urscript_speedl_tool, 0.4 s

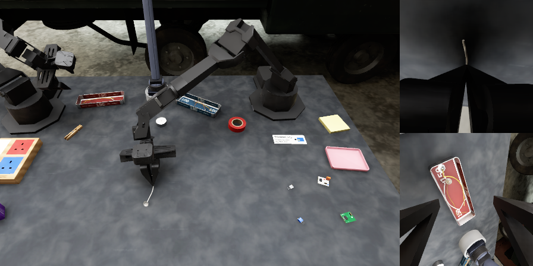R -459 482 709, 21 85 48, 5 -50 86, 60. L -138 599 363, 6 85 -53, 99 0 12, 0. Camera 614, 0 73 68, 100 0 0

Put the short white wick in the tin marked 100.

speedl(in_tool([0.000, 0.000, 0.000, 0.00, 0.00, 0.00]), a=5) # right
rq_move(25) # right
speedl(in_tool([-0.071, -0.001, -0.110, 0.04, 0.01, 0.05]), a=5) # left
rq_move(255) # left
